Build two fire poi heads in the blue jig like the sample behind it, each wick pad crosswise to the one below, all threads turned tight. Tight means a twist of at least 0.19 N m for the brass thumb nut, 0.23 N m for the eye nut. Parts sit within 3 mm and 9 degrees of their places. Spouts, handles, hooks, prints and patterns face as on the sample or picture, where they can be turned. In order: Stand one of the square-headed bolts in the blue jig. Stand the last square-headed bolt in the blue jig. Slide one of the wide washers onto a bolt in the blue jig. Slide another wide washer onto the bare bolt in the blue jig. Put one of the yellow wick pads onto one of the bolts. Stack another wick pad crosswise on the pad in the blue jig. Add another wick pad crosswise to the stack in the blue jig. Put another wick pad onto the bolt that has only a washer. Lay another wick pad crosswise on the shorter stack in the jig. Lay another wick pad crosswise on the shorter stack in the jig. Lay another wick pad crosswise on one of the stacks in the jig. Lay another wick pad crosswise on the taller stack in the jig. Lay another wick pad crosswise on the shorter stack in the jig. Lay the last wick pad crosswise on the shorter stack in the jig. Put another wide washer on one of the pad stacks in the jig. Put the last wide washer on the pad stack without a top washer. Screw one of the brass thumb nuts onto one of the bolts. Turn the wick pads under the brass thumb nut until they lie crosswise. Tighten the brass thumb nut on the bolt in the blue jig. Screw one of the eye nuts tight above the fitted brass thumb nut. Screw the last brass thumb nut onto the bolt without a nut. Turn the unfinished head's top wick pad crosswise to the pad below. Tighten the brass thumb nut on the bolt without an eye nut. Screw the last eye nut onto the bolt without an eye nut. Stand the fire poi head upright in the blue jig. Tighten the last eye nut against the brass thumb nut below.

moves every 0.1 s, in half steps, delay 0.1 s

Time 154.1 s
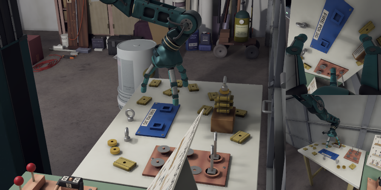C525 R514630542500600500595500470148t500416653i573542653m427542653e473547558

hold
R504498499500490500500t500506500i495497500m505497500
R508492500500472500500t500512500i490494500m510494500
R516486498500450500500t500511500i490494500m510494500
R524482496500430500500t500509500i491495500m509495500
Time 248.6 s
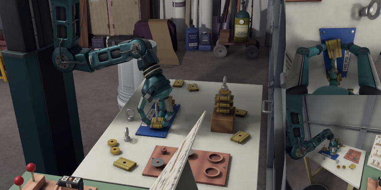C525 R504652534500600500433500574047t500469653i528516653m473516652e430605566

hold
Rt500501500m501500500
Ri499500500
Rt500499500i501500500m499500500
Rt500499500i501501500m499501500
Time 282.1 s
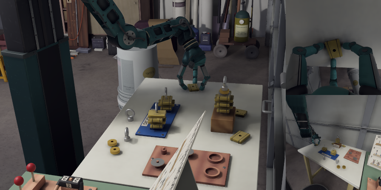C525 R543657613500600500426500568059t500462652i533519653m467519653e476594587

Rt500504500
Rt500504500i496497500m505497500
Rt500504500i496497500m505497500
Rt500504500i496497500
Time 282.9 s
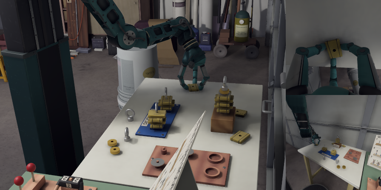C525 R543657613500600500426500568048t500468653i528516652m472516652e476594587

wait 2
R499482489
R496462473
R490450445
R484450419
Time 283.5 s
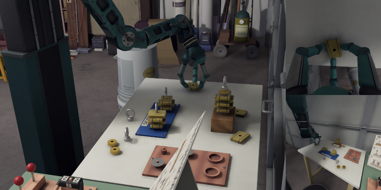C525 R542652610500600500426500568048t500468653i528516652m472516652e474596584

R479452399
R473456393
R468460391500502500500i499499500
R463464391
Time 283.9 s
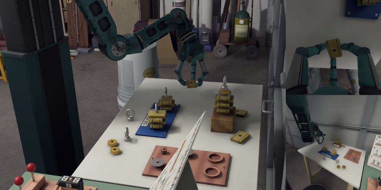C525 R538642588500600500426500568048t500468653i528516652m472516652e465602573

R458468394500502500500
R452470394498504501500
R445472395498506501500
R441474400498508501500
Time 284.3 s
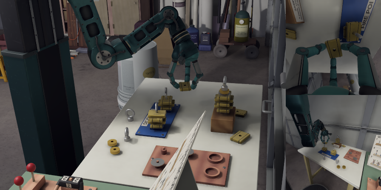C525 R528635566500600501428500570048t500468653i528516652m472516652e455604565

R436478403498510501500
R432482404498510501500
R431488411498512501500
R436496422500514500500
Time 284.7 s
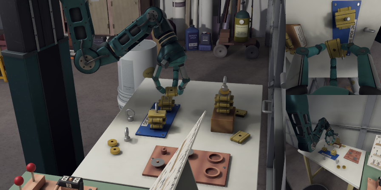C525 R516631547500600501432500574048t500468653i528516652m472516652e446605562

R450506445500510500500
R467514465498506501500
R485512483498504501500
hold
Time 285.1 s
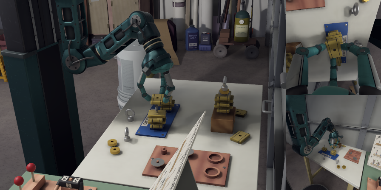C525 R505632534500600501438500579048t500468653i528516652m472516652e438605564

R500500500
R500500500498500501500
hold
hold
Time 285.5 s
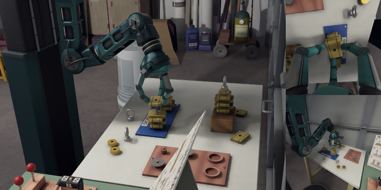C525 R504632534500600500439500579048t500468653i528516652m472516652e438605564

R501500502
R501500502500498500500
R503504501
R500508500
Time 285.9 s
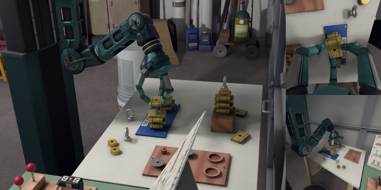C525 R505632534500600500438500579048t500468653i528516652m472516652e438605564

R500510500
R500508500
hold
R500502500
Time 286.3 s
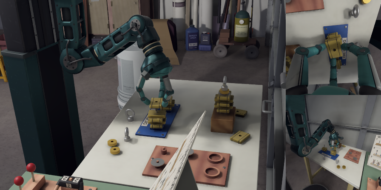C525 R505634534500600500438500579048t500468653i528516652m472516652e437605564

hold
hold
R500512500
R498524501
R498528501
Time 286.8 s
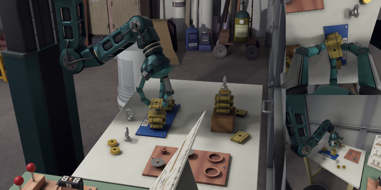C525 R505635534500600500438500579048t500468653i528516652m472516652e436605564

R500526500
R500520500
R500514500
hold
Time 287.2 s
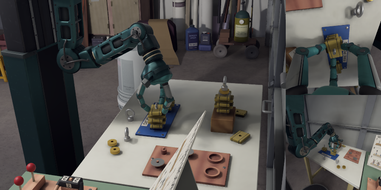C525 R505640534500600500438500578048t500468653i528516652m472516652e434605565

hold
hold
Rm501500500
Rt500499500i499500500
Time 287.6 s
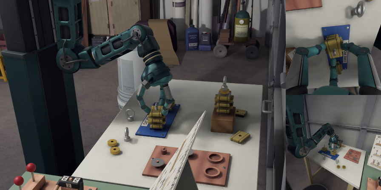C525 R505641534500600500438500579048t500468653i528516652m472516652e434605565

Ri501501500m499501500
Rt500498500i502501500m498501500
Rt500497500i503502500m497502500
Rt500496500i503502500m497502500
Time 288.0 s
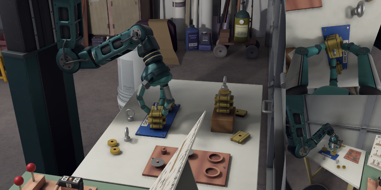C525 R505641534500600500438500579050t500466653i529517653m472516652e434605565

hold
Rm498501500
hold
hold
R504478503t500501500
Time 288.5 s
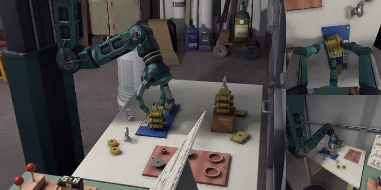C525 R505641534500600500438500579058t500462653i532518653m468518652e434605565

R509454509
R525440528
R544444547501498502500
R566464565501500502500
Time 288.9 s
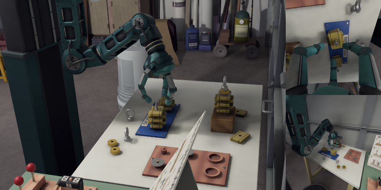C525 R508632538500600500438500578057t500463653i532518653m468518652e438605563

R585488576501506502500
R596508575500512500500
R598520567502516499500
R598530558502522499500
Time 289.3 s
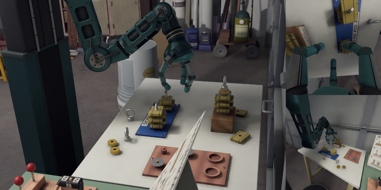C525 R526630553499600500442500582057t500463653i532518653m468518652e456604563

R600534548502526499500
R601538541500528500500
R602540534499530498500
R598542525499530498500
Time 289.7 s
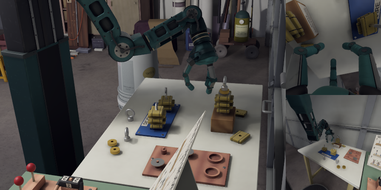C525 R548637563499600500459499591057t500463653i532518653m468519652e476598568

R589540518502528499500
R570532510502522499500
R547522504501522497500
R525512501501548493500
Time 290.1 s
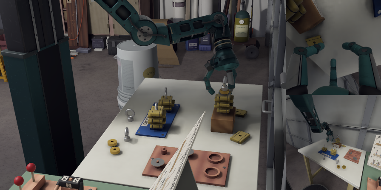C525 R565645567499600500477499597057t500463653i532518653m468519652e495586572

R513504500503578487500
R509500500504592487500
R509500500506594486500
R509498500511594486500
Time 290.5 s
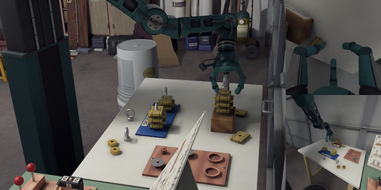C525 R568646567508600501531497595057t500463653i532518653m468519652e504578573

R508498498513596487500
R508498498514596488500
R505498497516594492500
R504498498517592494500
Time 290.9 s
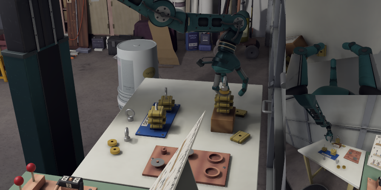C525 R570646567519598501588483544057t500463653i532518653m468519652e511569569

R504498498519592497500
R502498499521594501500
R499500498520594504500
R495502498519594506500
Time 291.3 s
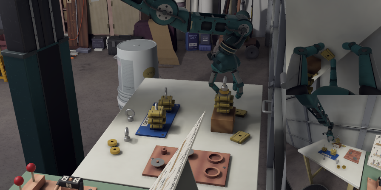C525 R571645567520598501597480485057t500463653i532518653m468519652e513567564

R496502500518594509500
R493500499514592511500
R491500500513594513500
R489502501512594514500
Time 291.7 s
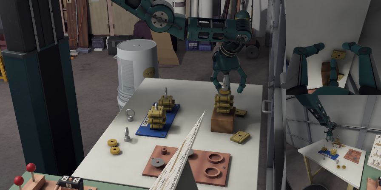C525 R569646567512599500559493419057t500463653i532518653m468519652e508574558

R490502498508594516500
R490502498505594515500
R492500497503592514500
R498500492502576508500
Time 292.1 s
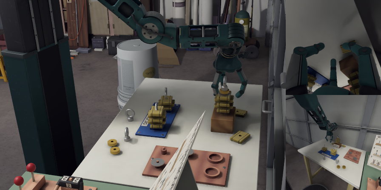C525 R567646567501600500495500400057t500463653i532518653m468519652e500582556

R506500481501560502500
R513502469500564500500
R518504460500578500500
R521506456500584500500
